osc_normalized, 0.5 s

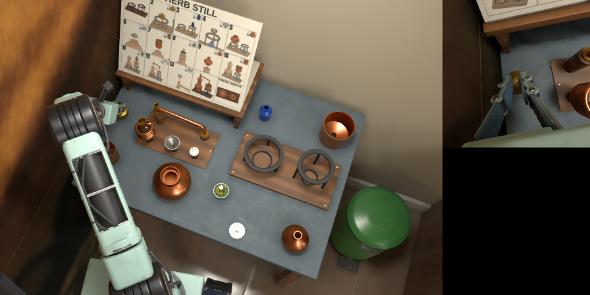R 605 277 70, 52 -5 -85, -10 -99 0, 17. Base. Camera -2 -159 1416, 36 6 -93, 16 -99 0

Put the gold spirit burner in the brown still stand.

[-0.037, -0.302, 0.588, 0.008, -0.007, -0.205, 1.00, 0.000, 0.000, 0.000]
